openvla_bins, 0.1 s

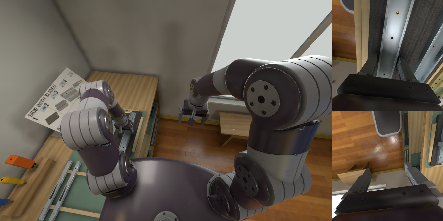R 120 45 640, 0 56 83, -99 -12 8, 94. L -260 140 910, 0 55 84, -99 -11 7, 58. Base. Camera 889, 0 -56 -83

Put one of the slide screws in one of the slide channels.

128 128 128 128 128 128 255 128 127 126 128 128 128 156 128 128 128
